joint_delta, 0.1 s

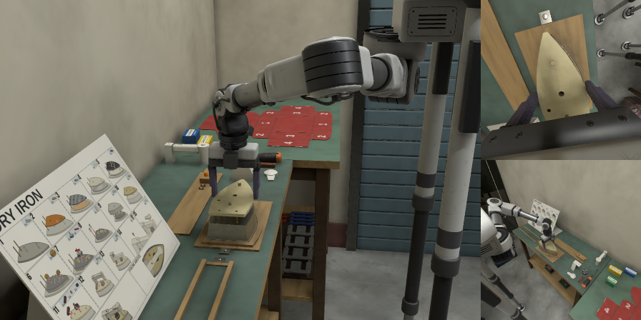R joints -74 105 104 131 88 70 35, 591 73 886, 0 1 -100, -100 1 0, 91. Torso joints 668. Base. Camera 361 1178 1399, 18 -92 -36, -98 -18 -3

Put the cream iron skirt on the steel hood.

R506491517498519493494491 B500500500
